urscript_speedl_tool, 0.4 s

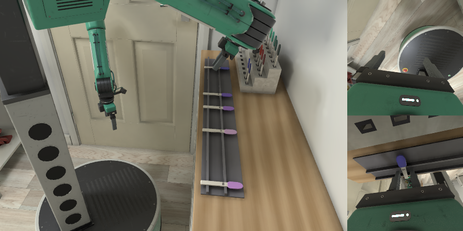R 181 544 1028, -47 88 6, -10 1 -99, 27. L -308 886 1077, 0 100 0, 47 0 -88, 110. Camera 1412, 1 62 78, 100 -1 0

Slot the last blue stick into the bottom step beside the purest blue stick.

speedl(in_tool([0.005, 0.001, 0.013, 0.00, 0.00, 0.00]), a=5) # right
rq_move(193) # right
speedl(in_tool([0.000, 0.000, 0.000, 0.00, 0.00, 0.00]), a=5) # left
rq_move(0) # left
